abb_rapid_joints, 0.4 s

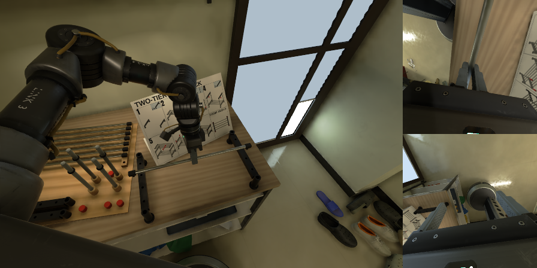R joints 151 59 -133 126 -84 29 -155, 382 -419 394, 0 0 -100, -84 -54 0, 110. L joints 95 19 -114 97 -62 19 107, 464 121 154, -27 -14 -95, 84 46 -30, 10. Torso joints 843. Head 13 49. Camera 126 17 705, 64 14 -76, 22 -98 0
T_ROB_R: MoveAbsJ [151.0,58.9,-132.9,126.2,-84.0,29.5,-155.1], vmax, fine, tool0;
T_ROB_R: g_MoveTo 110.0;
T_ROB_L: MoveAbsJ [95.2,19.2,-114.2,97.4,-62.2,19.1,107.2], vmax, fine, tool0;
T_ROB_L: g_MoveTo 10.5;
Set_torso [842.6];
Set_head [12.7,49.4];

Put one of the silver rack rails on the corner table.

T_ROB_R: MoveAbsJ [151.1,59.0,-133.0,126.2,-84.0,29.5,-155.1], vmax, fine, tool0;
T_ROB_L: MoveAbsJ [88.4,16.8,-115.3,92.8,-59.2,13.9,106.1], vmax, fine, tool0;
T_ROB_L: g_MoveTo 0.4;
